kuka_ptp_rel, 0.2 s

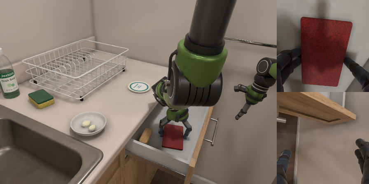R joints 12 -22 102 9 -80 13, 388 -273 121, 60 -17 -78, 66 -43 61, 126, tips 0 -75 146, 12 74 147, -12 74 147. L joints -16 1 64 39 -79 64, 370 66 17, 0 0 -100, -49 -87 0, 85, tips 0 51 145, 12 -51 146, -12 -51 147. Torso joints 814. Camera -201 451 623, 81 -29 -51, -31 -95 5

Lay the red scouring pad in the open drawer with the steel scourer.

L: GRIP(100.5)
L: SET_thumb({thumb_x 0.0, thumb_y 8.1, thumb_z 0.0})
L: SET_index({index_x 0.0, index_y -8.0, index_z 0.0})
L: SET_middle({middle_x 0.0, middle_y -8.1, middle_z 0.0})
